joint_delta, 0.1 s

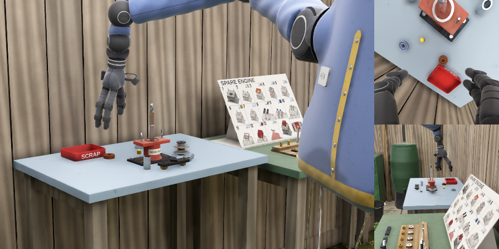R joints 10 107 -24 95 -70 4 33, 522 -908 948, 8 -18 -98, 51 85 -12, 133, tips 0 -79 177, 15 77 178, -15 76 178. Torso joints 647. Base. Camera 773 1176 1322, -24 -95 -19, -97 24 1

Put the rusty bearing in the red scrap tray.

R483497504493509507498485t500506500i500488500m500488500 T501 B500500500
